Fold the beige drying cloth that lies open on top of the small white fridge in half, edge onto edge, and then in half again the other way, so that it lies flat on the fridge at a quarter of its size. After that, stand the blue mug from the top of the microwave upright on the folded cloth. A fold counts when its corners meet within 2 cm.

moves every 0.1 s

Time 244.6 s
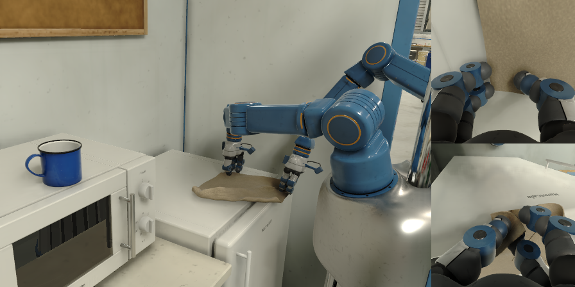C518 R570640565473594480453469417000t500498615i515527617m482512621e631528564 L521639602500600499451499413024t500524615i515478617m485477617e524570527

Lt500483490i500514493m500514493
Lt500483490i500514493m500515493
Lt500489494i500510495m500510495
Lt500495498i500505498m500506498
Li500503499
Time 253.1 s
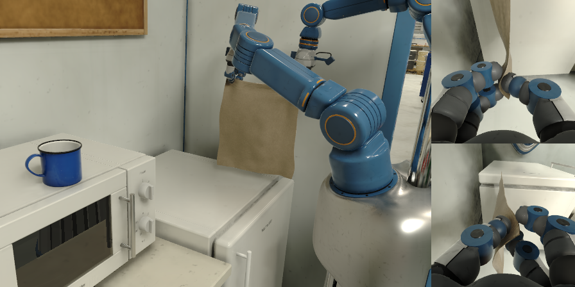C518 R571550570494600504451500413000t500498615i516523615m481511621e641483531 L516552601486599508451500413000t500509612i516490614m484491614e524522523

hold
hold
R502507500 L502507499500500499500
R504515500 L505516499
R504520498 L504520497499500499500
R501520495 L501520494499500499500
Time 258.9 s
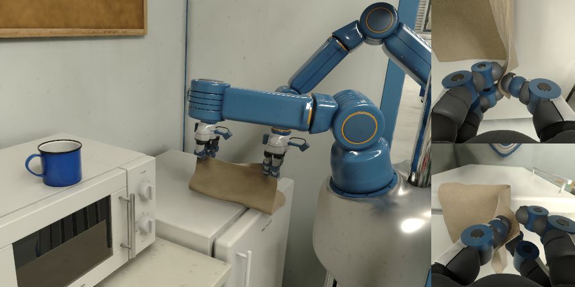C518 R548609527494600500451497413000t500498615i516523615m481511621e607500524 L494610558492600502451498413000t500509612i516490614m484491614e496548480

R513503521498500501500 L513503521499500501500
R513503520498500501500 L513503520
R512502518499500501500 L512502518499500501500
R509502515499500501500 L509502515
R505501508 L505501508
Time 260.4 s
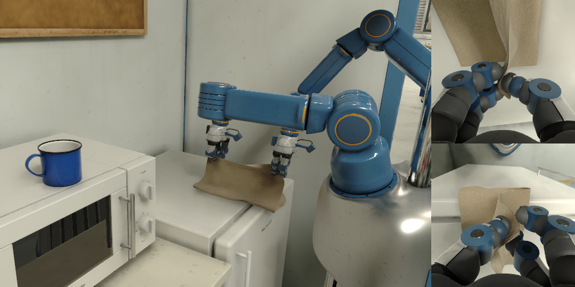C518 R558616544489599491451487414000t500498615i516523615m481511621e615505539 L504618574490599497451492413000t500509612i516490614m484491614e501552498

R510518514495500503500e509515521 L510516514497500502500
R507517512496500503500e512518526 L508516512498500502500
R508518512497501502500e510519522 L508517511498500501500
R506517511497500502500e507517516 L507516511499500501500
R505517509497500502500 L505516508499500502500
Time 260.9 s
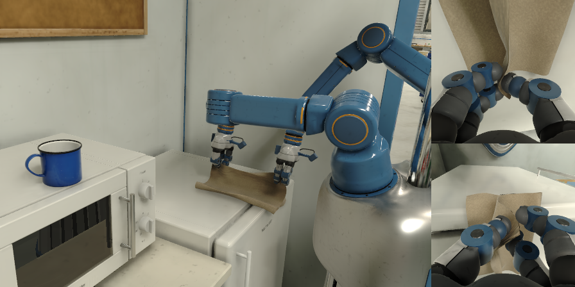C518 R562626551485598484452479415000t500498615i516523615m481511621e619514550 L508627581487599493451487414000t500509612i516490614m484491614e507558509

R505517507497500502500 L505515507498500502500
R505516507497500502500 L506514507
R505514507498500502500 L505513507499500501500
R503508504 L502508504
hold
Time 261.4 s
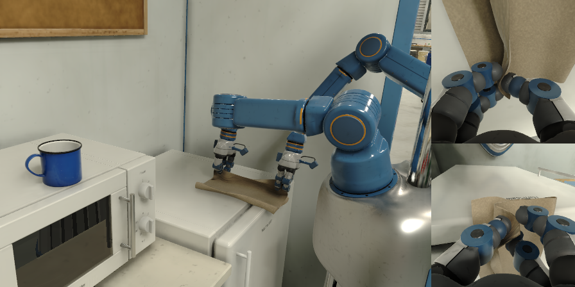C518 R564633554483596480453474416000t500498614i516523615m481511621e622521556 L510633585485598490451484414000t500509612i516490614m484491614e511562515

hold
hold
hold
hold
hold
R497491495501500499500 L497492495501500499500
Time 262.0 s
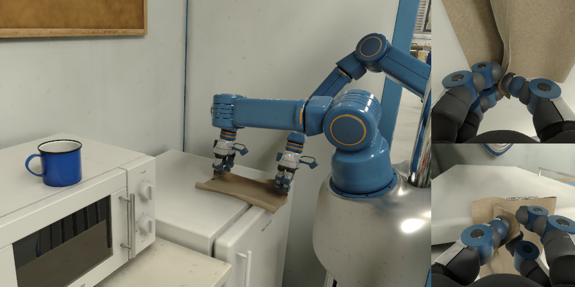C518 R564633554483597480453474416000t500498614i516523615m481511621e622521556 L510633584485598490451484414000t500509612i516490614m484491614e511562514

R494483490503500498500 L494484490
R492477486504500497500 L491478485502500498500
R491475483505500497500 L490476484503500498500
R490475482505500497500 L490477483503500498500
R490477481505500497500 L490479482503500498500
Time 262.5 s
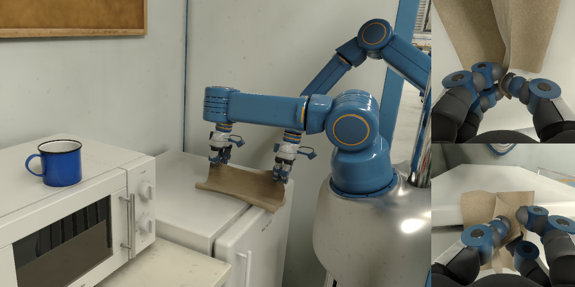C518 R560622548486598487452482414000t500498615i516523615m481511621e617509545 L506624578488599494451489414000t500509612i516490614m484491614e504555504

R488479481505500497500 L488480481503500498500e487491474
R488482479504500497500 L488482480503500498500
R487484479504500497500 L487485480502500498500
R487486478504500497500 L487486480502500498500
R487487478504500497500 L487487479502500499500
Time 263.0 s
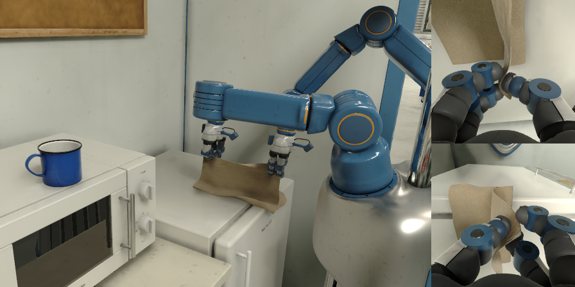C518 R554612537492600496451492413000t500498615i516523615m481511621e611502531 L500614567491600500451495413000t500509612i516490614m484491614e498550489

R488488478504500497500 L488488479502499499500
R489489482504500498500 L490490483502499498500
R492492487503500499500 L492493488502500499500
R498498497 L498498498
R504504506499500500500 L505503507499500500500
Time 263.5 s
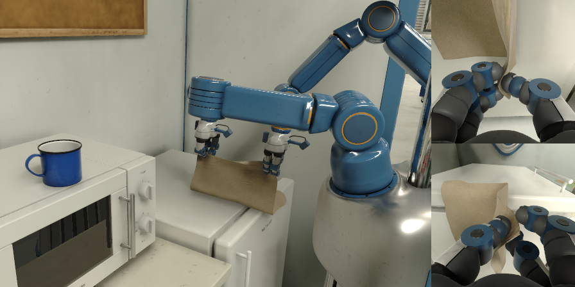C518 R548607527495600502451500413000t500498615i516523615m481511621e607499522 L495609558493600504451500413000t500509612i516490614m484491614e496546480

R508507511497500501500 L508505512498500500500
R508507512497500502500 L507506512498500501500
R507506512498500502500 L507505512e503508514
R507506511498500501500 L508505512499500501500
R507508511498500501500 L508507512498500501500
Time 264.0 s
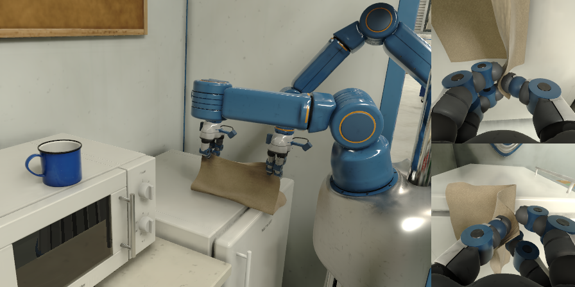C518 R552610533493600498451495413000t500498615i516523615m481511621e609501529 L498611565492600502451498413000t500509612i516490614m484491614e498549488

R508510512497500502500 L508509512498500501500
R508511513497500502500 L508510513499500501500
R509513513497500502500 L509512513498500502500
R508514513496500503500 L509514514498500502500
R508514513496500503500 L509514514498500502500
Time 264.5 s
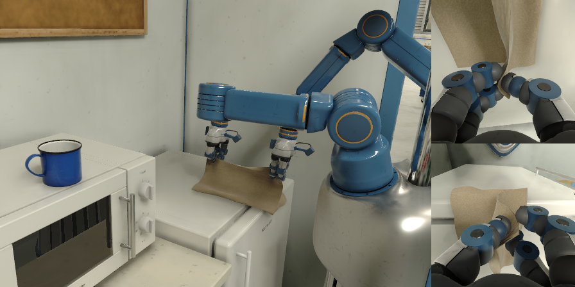C518 R556617541489599492451487413000t500498615i516523615m481511621e613506539 L503618573489599497451492413000t500509612i516490614m484491614e501553498

R508515512496500502500 L508514513498500501500
R507515511496500502500 L507514511498500501500
R507515511497500502500 L507515510498500501500
R507515511497500502500 L507515510498500502500
R507515510497500502500 L507515510
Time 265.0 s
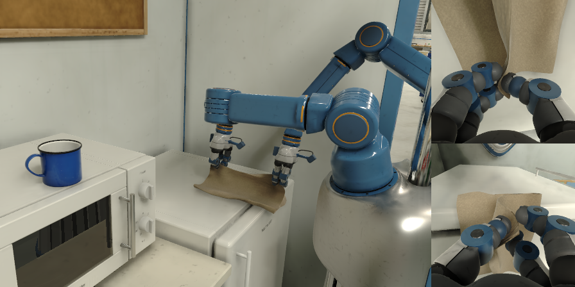C518 R560626548486598485452480415000t500498614i516523615m481511621e617514549 L507627579487599493452487413000t500509612i516490614m484491614e506558508

R506516509497500502500 L506515509499501501500
R505514509497501502500 L505514508498501501500
R505512507498501502500 L505512507
R504507504499500501500 L503507504
hold
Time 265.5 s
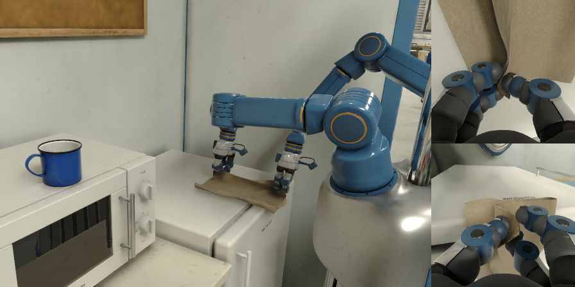C518 R563633552483597480452474416000t500498614i516523615m481511621e621521556 L509633584486599490451485414000t500509612i516490614m484491614e510562514

hold
hold
hold
R500500500
hold
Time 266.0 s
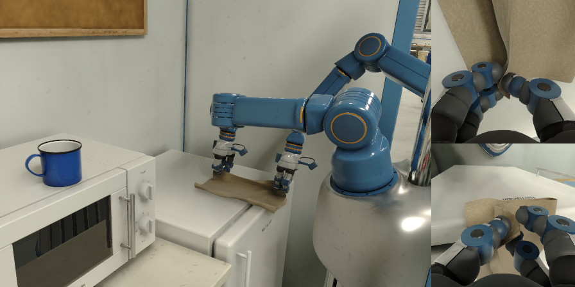C518 R563633552483596480452474416000t500498614i516523615m481511621e621521556 L509634584486599491451485414000t500509612i516490614m484491614e510562514

R500500500 L501500500
R503503504 L502502502499500501500
R505506507499500501500 L503504505
R505507508 L504504506
R505507508 L504505505
